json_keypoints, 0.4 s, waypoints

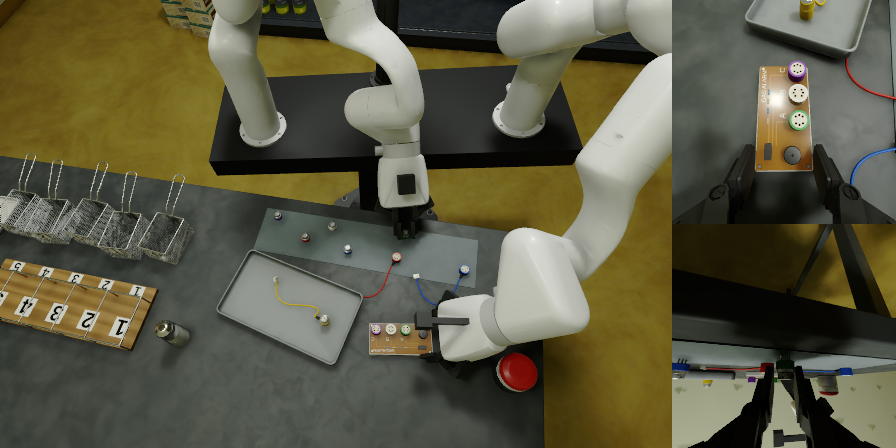R 388 23 39, 71 6 -70, -9 100 -1, 21. L 617 59 27, -1 -57 -82, -100 2 0, 59. Camera 786 -54 801, -47 -8 -88, -2 100 -8
{"right": {"points": [303.0, 16.1, 124.0, 389.7, 2.4, 39.6, 386.1, 43.3, 39.3]}, "left": {"points": [618.5, 127.7, 125.3, 577.2, 59.7, 27.1, 656.6, 58.3, 26.8]}}

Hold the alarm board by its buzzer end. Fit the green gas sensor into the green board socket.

{"right": {"points": [303.1, 16.0, 132.0, 388.8, 12.9, 47.5, 387.1, 32.8, 47.3]}, "left": {"points": [618.4, 127.9, 125.0, 582.2, 59.8, 26.8, 651.7, 58.6, 26.6]}}
